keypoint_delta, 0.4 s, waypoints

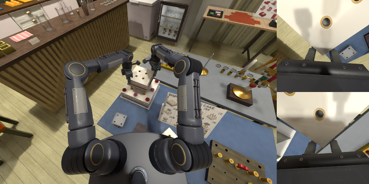R 129 626 613, 1 100 -1, -33 1 94, 37. L -82 626 538, -2 100 -4, 34 -3 -94, 36. Base. Head -1 56. Camera 827, 0 83 56, 100 0 0

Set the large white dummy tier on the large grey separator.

R497509499499500502502501494 L503507500499500505502499497 B500500500
